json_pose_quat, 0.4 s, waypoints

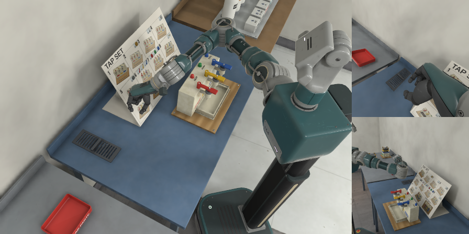R 514 -294 1058, 21 23 -95, 93 -36 12, 12, tips 15 27 124, 15 66 126, 6 43 75, -10 40 66, -22 39 60. Base. Camera 601 463 2042, -19 -57 -80, -97 23 7
{"arm": {"position": [0.514, -0.294, 1.058], "rotation": [0.034, -0.810, -0.566, -0.153], "gripper": 0.012, "thumb": [0.015, 0.027, 0.124], "index": [0.015, 0.066, 0.126], "middle": [0.006, 0.043, 0.075], "ring": [-0.010, 0.040, 0.066], "little": [-0.022, 0.039, 0.060]}, "base": [0.000, 0.000, 0.000]}

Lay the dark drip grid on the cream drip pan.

{"arm": {"position": [0.519, -0.294, 0.961], "rotation": [0.040, -0.814, -0.557, -0.158], "gripper": 0.013, "thumb": [0.014, 0.028, 0.125], "little": [-0.021, 0.038, 0.059]}}
